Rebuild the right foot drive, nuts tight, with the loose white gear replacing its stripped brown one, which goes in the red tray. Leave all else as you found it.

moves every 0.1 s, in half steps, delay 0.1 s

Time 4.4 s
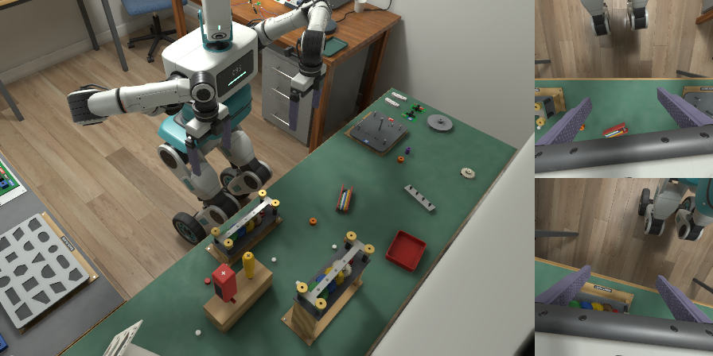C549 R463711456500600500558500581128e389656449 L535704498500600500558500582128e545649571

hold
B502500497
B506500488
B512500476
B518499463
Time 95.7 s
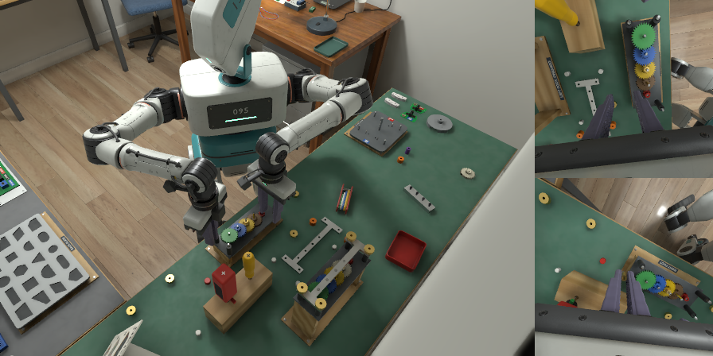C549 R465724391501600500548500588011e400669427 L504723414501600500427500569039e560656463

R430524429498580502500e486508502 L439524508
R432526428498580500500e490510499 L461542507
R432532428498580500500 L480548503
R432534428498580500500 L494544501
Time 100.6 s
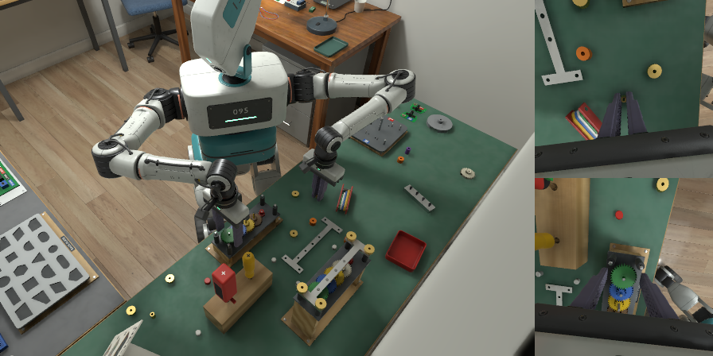C549 R477736403500600500427500569064e405677424 L548755454500600500428500569011e606673499

hold
R502500500500500500460 L500500500500500500540
R502500502500502500460 L500500500500500500540
R502500502500500500460 L500500500500500500540
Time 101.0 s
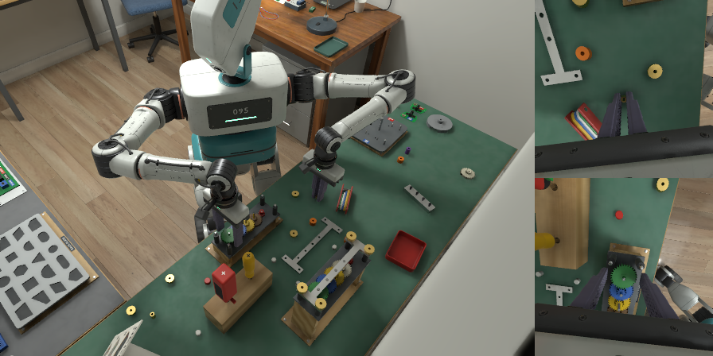C549 R477736403500600500427500569062e405677424 L548755454500600500428500569011e606673499

R500500500500500500460 L500498500500500500540
R500500500500500500490 L500484500500500500540e499488504
R500498500500500500490 L498466498500500500521e499480508
R500486500500500500490 L496446497e495476507
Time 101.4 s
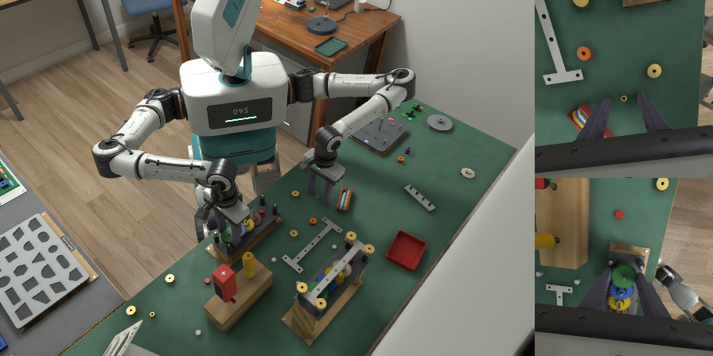C549 R478736404500600500428500569050e405677424 L548753454500600500428500569051e606672500

R500470500500504500500e505478505 L489432493e490470499
R497452496500522500500 L469426478
R490442489500546500500 L447428463500500500500
R467454466500570500500 L431436453
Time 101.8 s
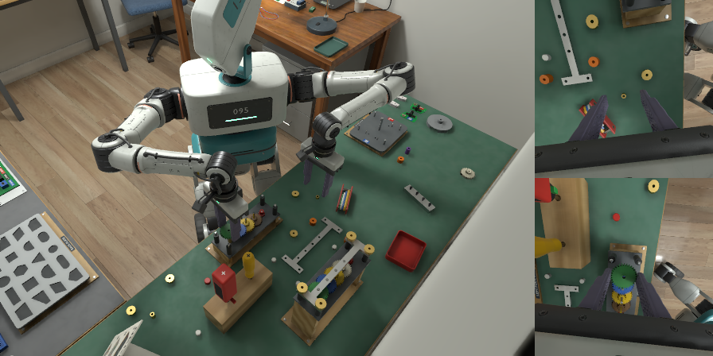C549 R477728403500600500436500577050e406673425 L543738451500600500428500569064e603666498

R448472442500586500500 L424446448
R436494428500592500500e475492507 L418456444e429460435
R434510426500594502500e477498507 L416464443e423466438
R434522426500594500500e480508503 L413472441e421476438
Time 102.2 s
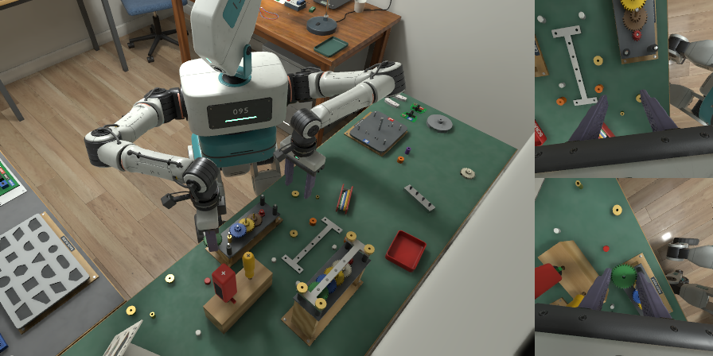C549 R466723390500600500495500600050e402670427 L526727439501600500427500569064e589656484

R436530426498594500500e482514500 L411482439e417486441
R436538430498594500500e488516498 L411490439e414494443
R438542432498594502500e494518497 L413494439e412500447
R441544433500594500500e499520494 L413498437e409506452
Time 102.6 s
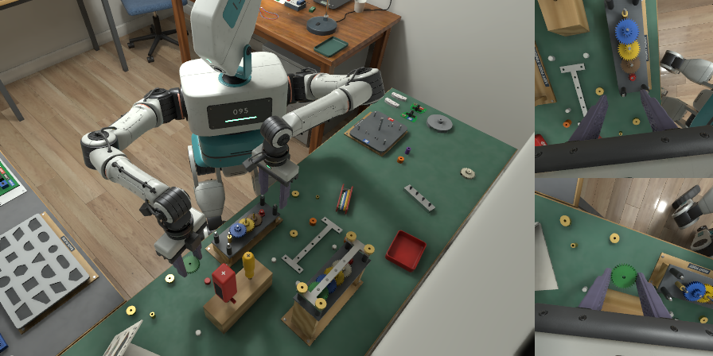C549 R452730375500600500562500579050e398672427 L507723426501600501427500569064e570653470

R445546439500594500500e505522493 L413500439
R455548450498594500500e503522494 L418506442
R467552462498592502500e507522493 L429514449
R479554477498584502500 L453534464
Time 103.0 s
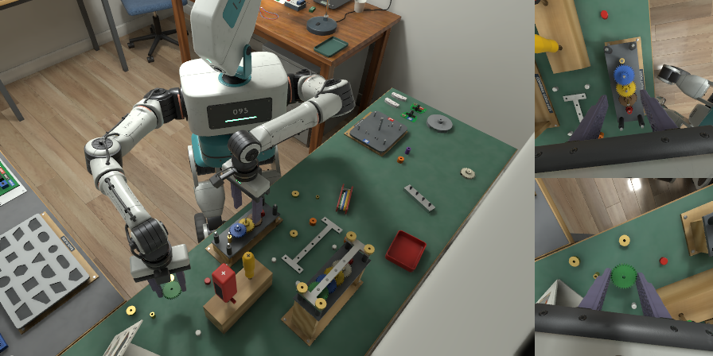C549 R441741363500600500598500519050e399677425 L488723413501600501427500569064e549655461

R490554489500572500500 L477552479
R497546496500542500500 L493554491
R500538500500514500500 L500548498
R500526500 L502536500
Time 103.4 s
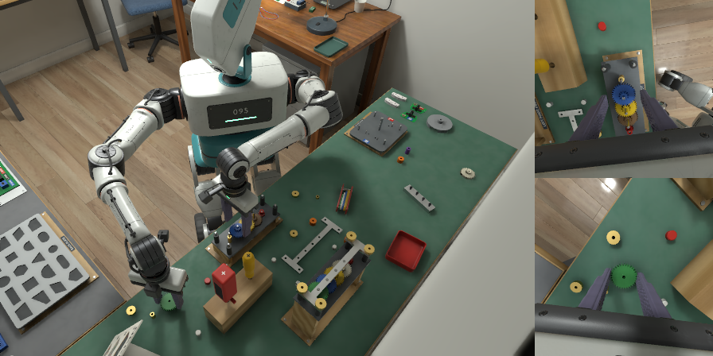C549 R439752360500600500597500477050e400682424 L483733410501600500427500569064e541661456

R500518500 L502526500
hold
L500504500
R500500500 L500500500
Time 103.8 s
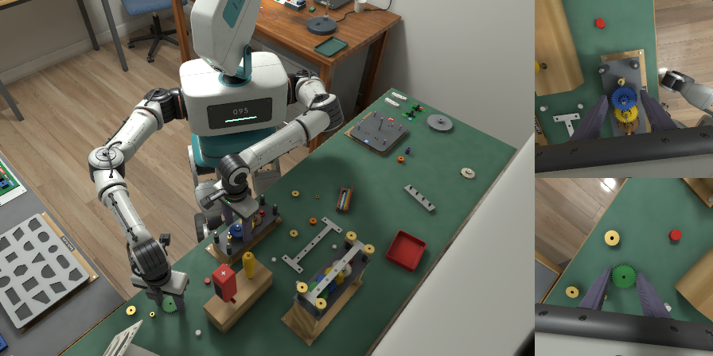C549 R439755360500600500597500477050e399684424 L483738410500600500427500569064e542664455

hold
R500500500500500500515 L500500500500500500460
R500500500 L500500500500500500460
L500500500500500500460
hold
R500498500
R500484500 L500500500500500500490
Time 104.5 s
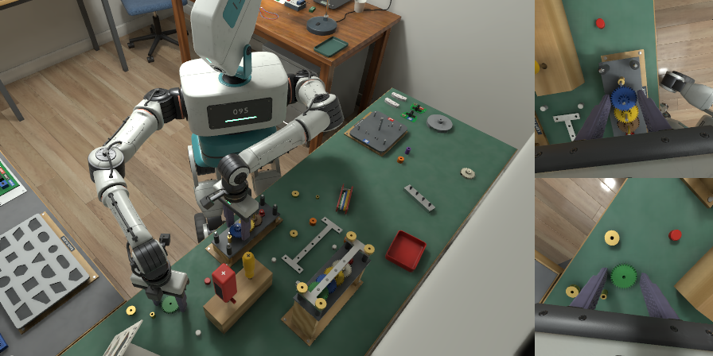C549 R439755360500600500597500477065e399684424 L483738410500600500427500569050e542664455

R500468500500496500500 L500498500500500500490
R503448504500478500500 L500484500500500500490
R509432509500456500500e501464508 L500468500
R526426529500434500500e499458508 L502450500
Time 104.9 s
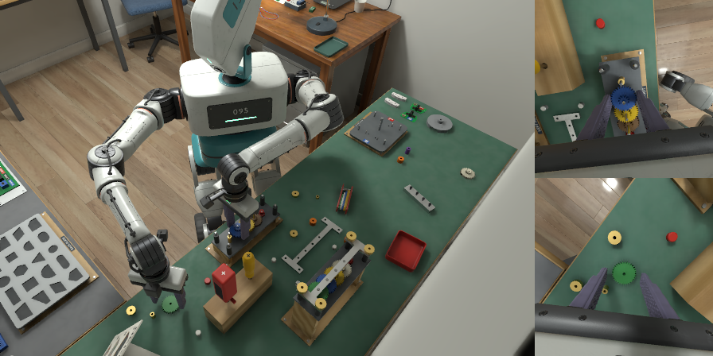C549 R439748360500600500599500483065e399682424 L483737410500600500427500569049e542663456

R545432548500422500500 L509438505
R557442563500416500500 L533444520
R562450570500414500500 L561458534
R566454574500416500500e505476505 L581478546
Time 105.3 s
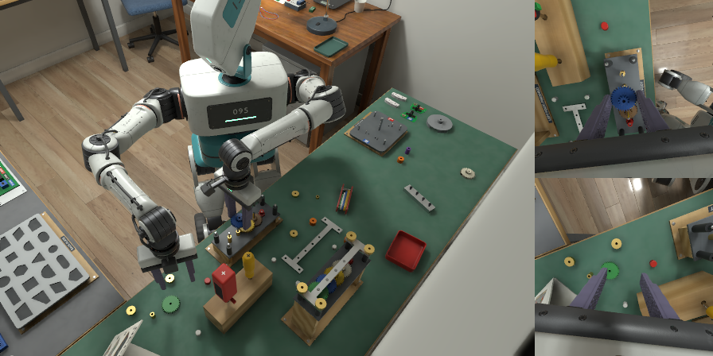C549 R447734370500600500593500538065e398674426 L486725411500600500427501569049e545658459

R568460574502416500500e513476504 L588494551
R571468575502416500500e520482499 L590502550
R571476575502416500500e524488497 L592504550
R571484577502416500500e530490496 L590508552
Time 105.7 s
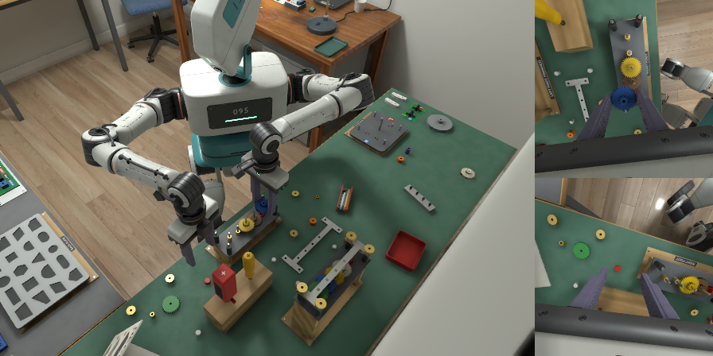C549 R462725386500600499551500586065e400669427 L505722422500600499427501569049e565654467

R571490579500416500500e534492495 L590514552
R571494579500416500500e538494495 L587524549
R571500577502416500500 L585534547
R564514568502416500500 L574550542e564526552
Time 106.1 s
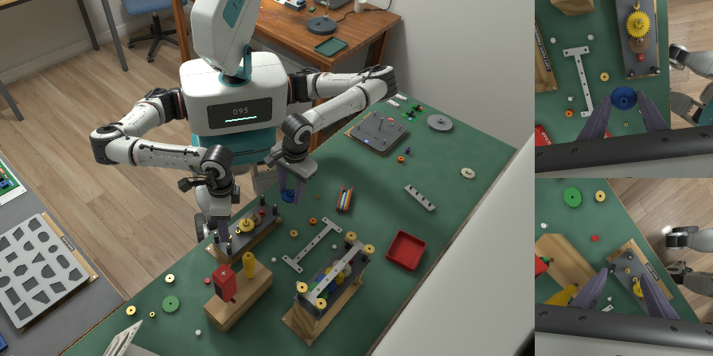C549 R478722403500600499490501599065e407667426 L524726433500600499427501569049e584656479

R552528556502418500500 L563562536e552530543
R531544534500432500500 L548566528e540532531
R514558514500450500500 L535566520
R503558504502474500500 L520562511
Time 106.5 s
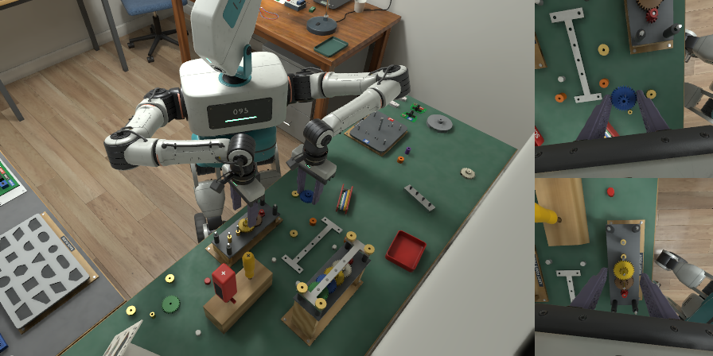C549 R489728415499600499436500577065e415671424 L538738441500600500427500569049e596662488

R500548500 L509558505
R500534500500500498500 L502548502
R500524500 L502538500
R500512498 L500528500
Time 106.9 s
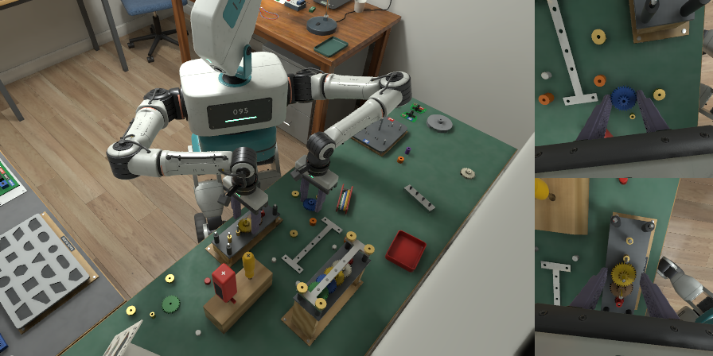C549 R489739416500600500427500569065e415677423 L541751443500600500428500569049e598668488

L500520500
R498500500
L500502500
hold
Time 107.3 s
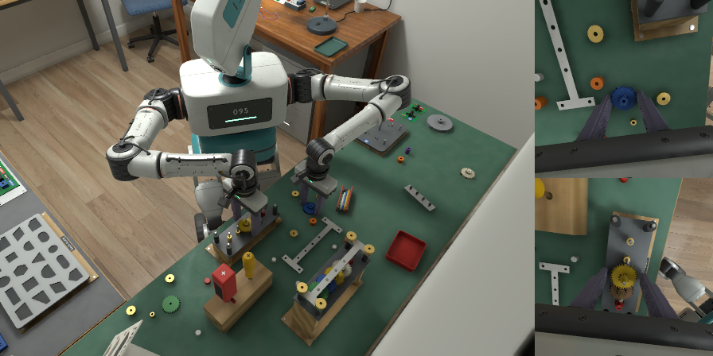C549 R489740416500600500427500569065e414678423 L541755443500600500427500569049e599670487

hold
R500500500500500500460 L500500500500500500515
R500500500500500500460
R500500500500500500460
L500498500
R500500500500500500490 L500486500
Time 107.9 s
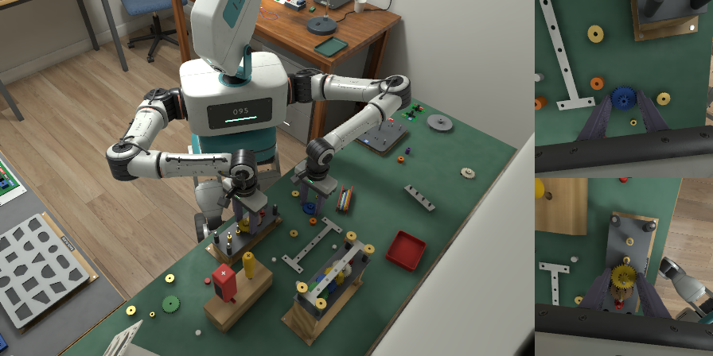C549 R489740416500600500427500569050e414678423 L541755443500600500427500569049e599670487

R500498500500500500490 L500470500
R500486500500500500490 L498450498e497476510
R500470500 L494436497e493468509
R500450500 L481424491e482462498
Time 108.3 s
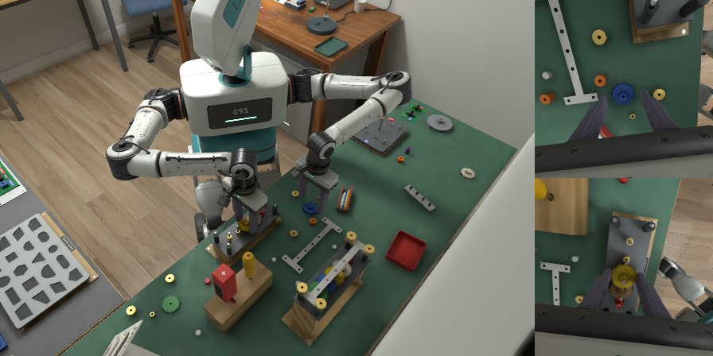C549 R489738416500600500427500569050e414677423 L541747443500600500427500569064e599668489

R496436501 L464420485
R473434506e479468511 L446422477
R447442509e453470514 L433432471
R421466515e427486516 L423446466
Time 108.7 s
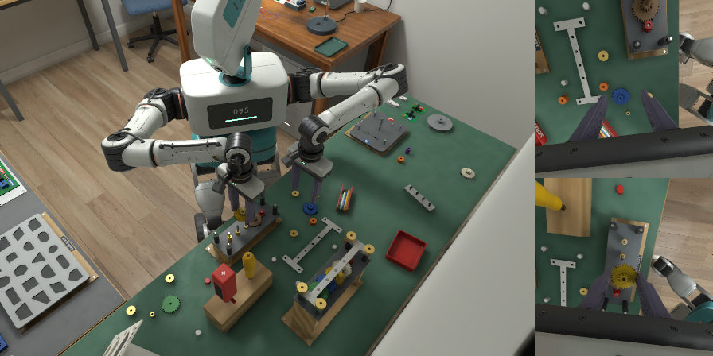C549 R485725416500600499427501569050e413671424 L532730439500600500427500569064e592659486

R406488519e412502518 L416462463
R400498520e408512522 L410478460
R402498519e411510530 L408490458
R408500518 L410498458
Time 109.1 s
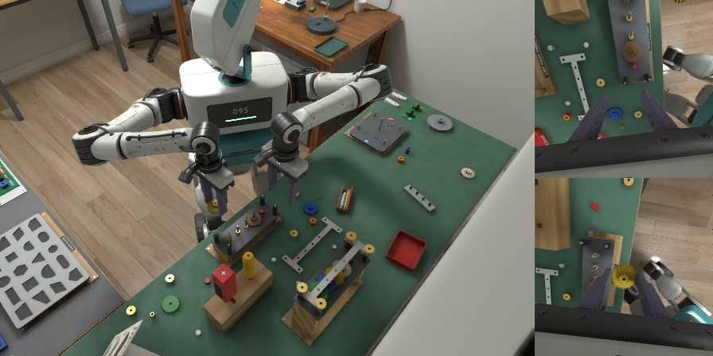C549 R465722420501600499427501569050e394670429 L513723430501600500427500569064e577653474

R416500517 L414506461
R423498514 L433526471
R433498513 L455548480
R445498511 L478560489
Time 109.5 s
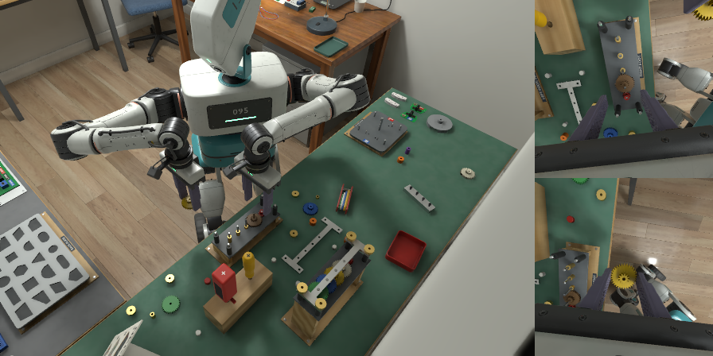C549 R447722423501600500427501569050e377674436 L497726423501600501427500569064e560654464

R453500508 L493560495
R465500507 L500552498
R473500506 L500542500
L500530500
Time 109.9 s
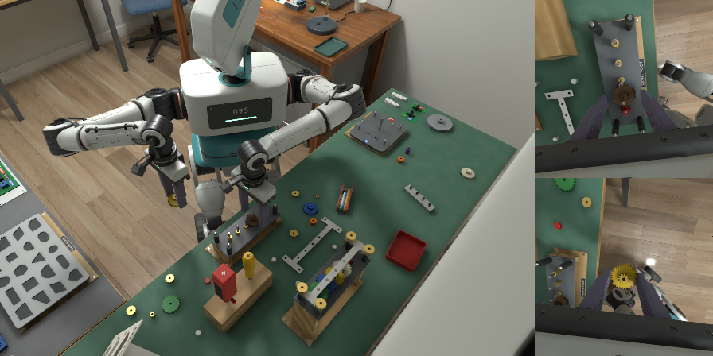C549 R438722425500600500427501569050e368677442 L495738422501600500427500569064e558659461

R496500501 L502522502e502502500
R500500500 L502512500
L500504500
hold
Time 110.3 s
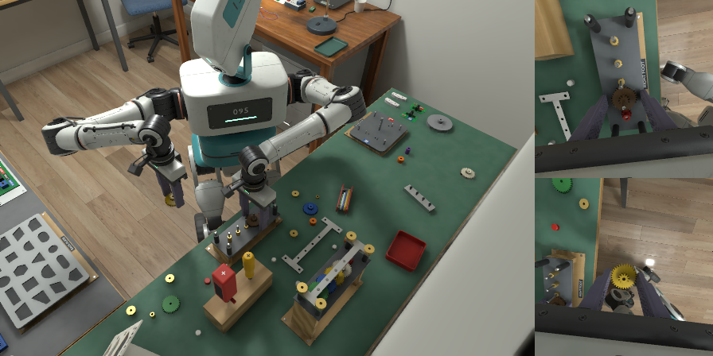C549 R436722426500600500427500569050e367677443 L495742422500600500427500569064e558660460

hold
L500498500500500500460
L500498500500500500460
L500500500500500500460
L500500500500500500460
L500500500500500500490
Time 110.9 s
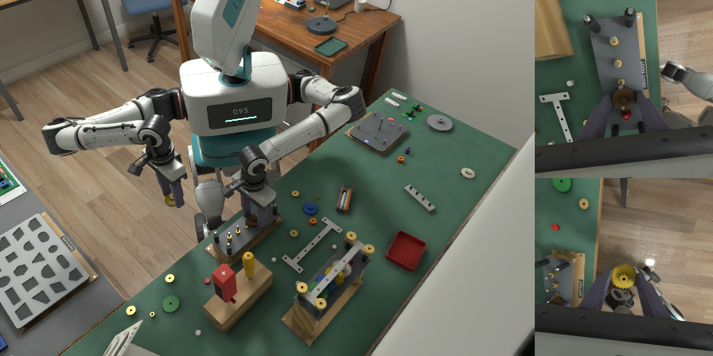C549 R436722425500600500427500569050e367677443 L495742422500600500427500569050e558660460

L500498500500500500490
L500484500500500500490
L500466500
L500444500
L504430499500502500500
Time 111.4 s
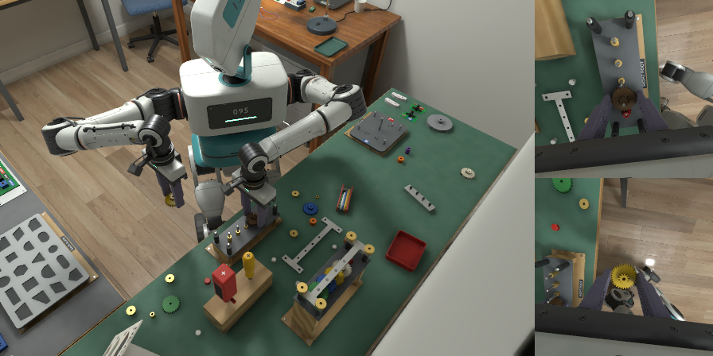C549 R436722425500600500427500569050e367677443 L495739422500600500427500569049e558659461

L528428500500514500500
L560438498500526500500
L586462496502534500500
L602490496502534500500
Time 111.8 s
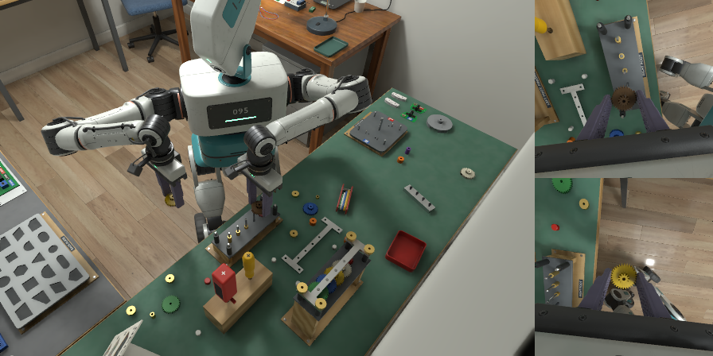C549 R436722425500600500427500569050e367677443 L501724422500600499435500576049e563655465

L610506495500534500500e577518534
L610508495500534498500e572518537
L608512495500534498500e566524538
L608518495502534498500e562528538
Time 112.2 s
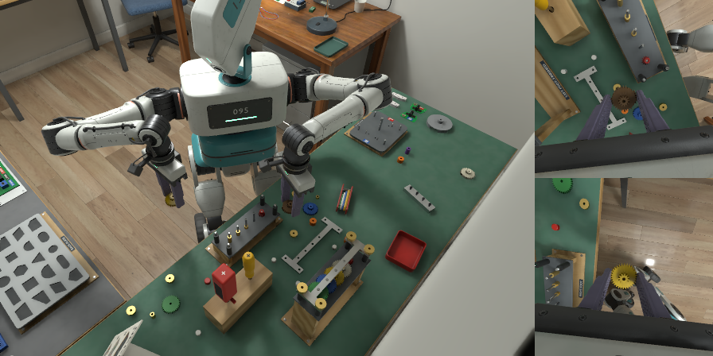C549 R436721425500600500427500569050e367677443 L524723421499600499457500590049e579659473

L610520491500536498500e555530535
L607520486500536498500e547530532
L604522480500534498500e536528525
L603522474500534500500
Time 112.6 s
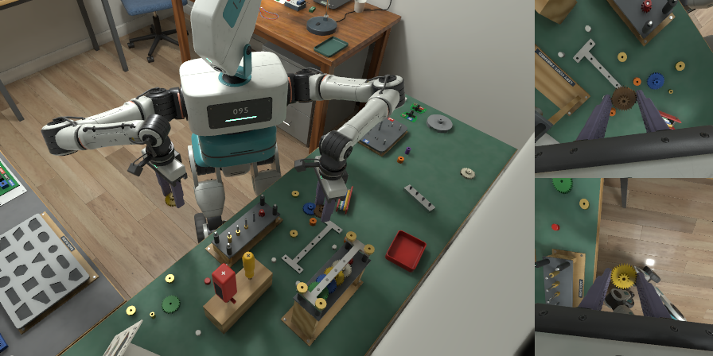C549 R436722426500600500427500569050e367677443 L548728419500600500482500598049e592665480

L603522468500534500500
L602524464500536498500
L600522462500536498500
L600520460500534498500
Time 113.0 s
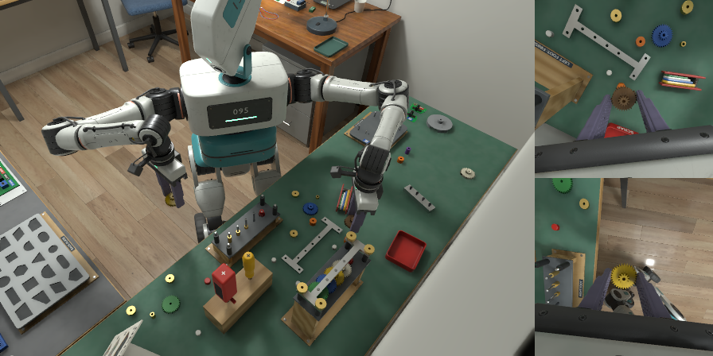C549 R436722425500600500427500569050e367677443 L570733413499600500508500600049e596672483

L596520461498534498500
L588520462498536498500
L578518465498536498500
L568516469498536498500
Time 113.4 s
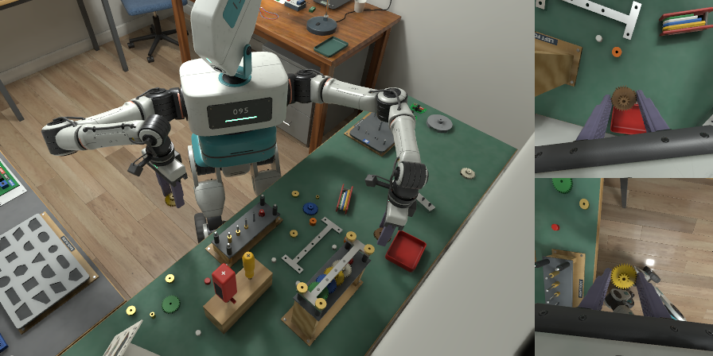C549 R436722426500600500427500569050e367677443 L591737405499600501533500594049e595676479

L557514472498536498500
L545514478500534498500
L528520486500534498500
L513522492498532498500
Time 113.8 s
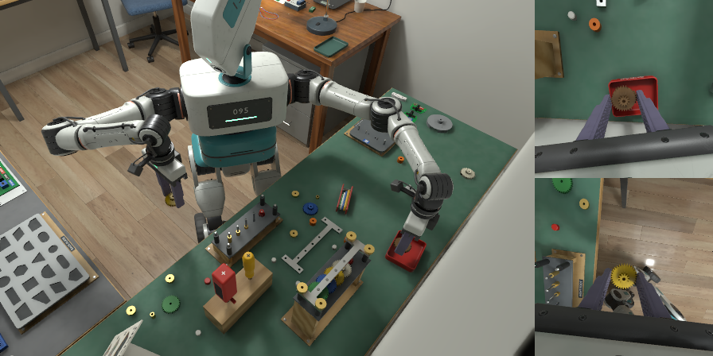C549 R436722425500600500427500569050e367677443 L604741400499600500556500583049e590680473

L505514495498520498500
hold
L498500500500502500500
hold
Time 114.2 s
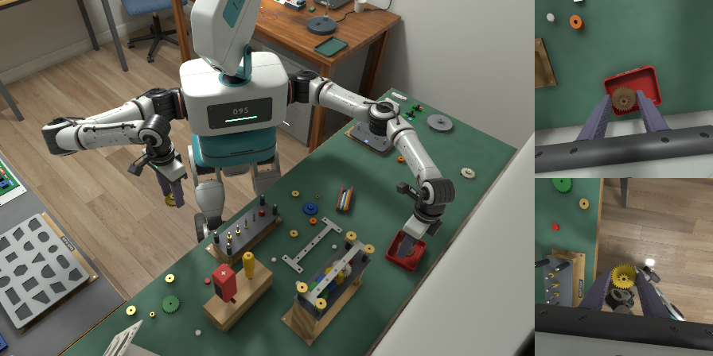C549 R436722425500600500427500569050e367677443 L606744399500600500568500573049e590682472

hold
L509500509500490500500
L517502518500482500500
L517518520500480500500
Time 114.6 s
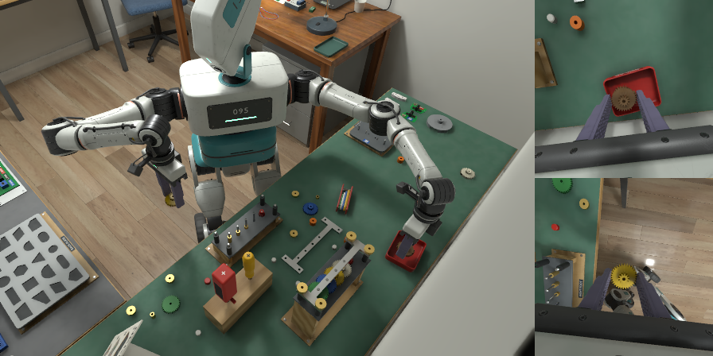C549 R436722425500600500427500569050e367677443 L607744399500600500567500575049e591682473

L512534515500482500500
L507542507
L502536502
L500526500500500500500
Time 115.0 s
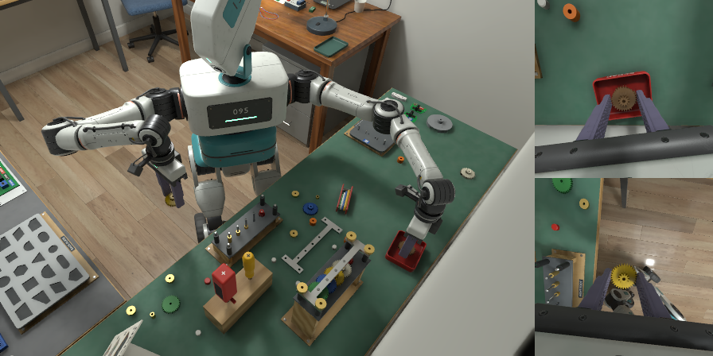C549 R436722425500600500427500569050e367677443 L610750402500600500557500582049e594684476

L500518500
L500510500
hold
hold
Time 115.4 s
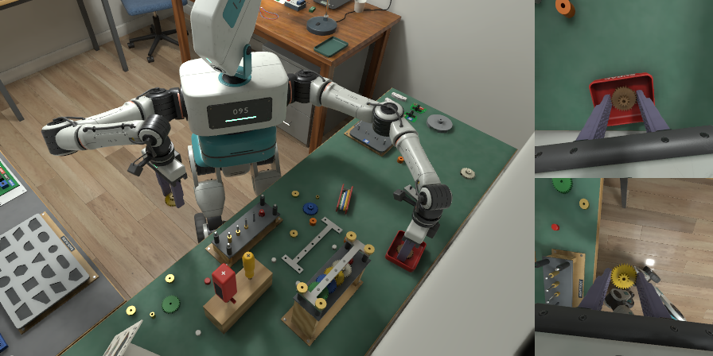C549 R436722426500600500427500569050e367677443 L610754402500600500557500582049e595686476

L500504500500500500515
hold
hold
hold
hold
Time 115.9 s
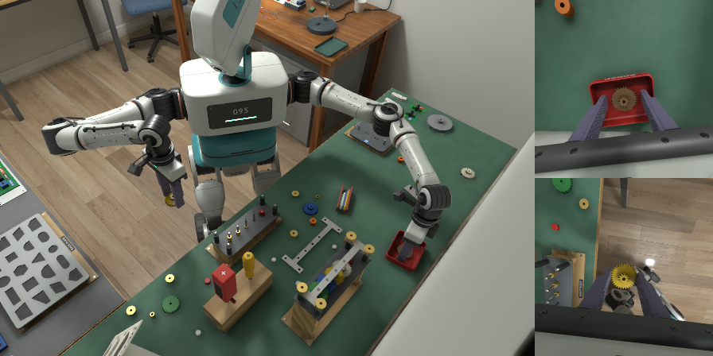C549 R436722426500600500427500569050e367677443 L610754402500600500557500582064e595686476

hold
L500492500
L500478500
L500458500e496476499
L498442500e494470499
L489428508e499466506
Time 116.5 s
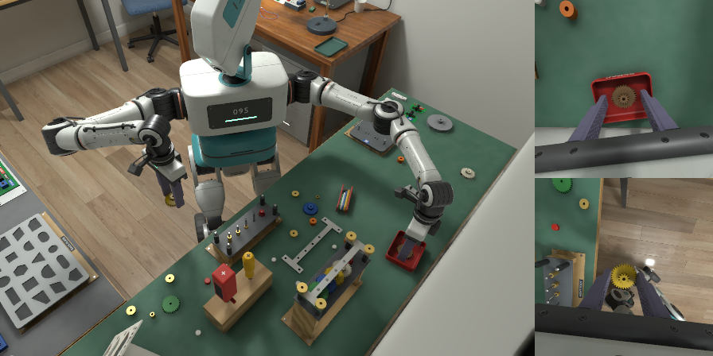C549 R436722425500600500427500569050e367677443 L610750403500600500557500582064e594683476

L480418519e506460517
L471412528e510456529
L464412535
L459414538
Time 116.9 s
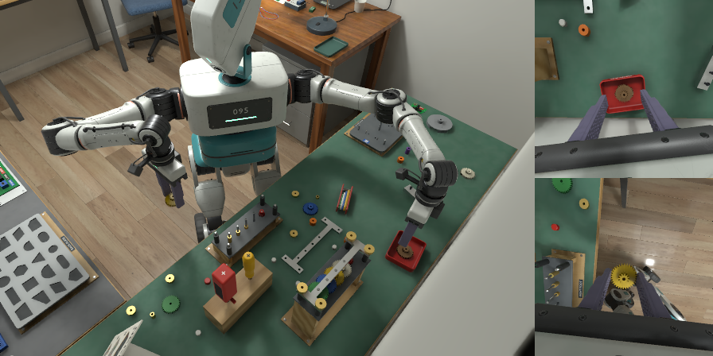C549 R436722426500600500427500569050e367677443 L606732406500600499557500582064e595675480

L459416538
L460420536
L462424533
L466432531
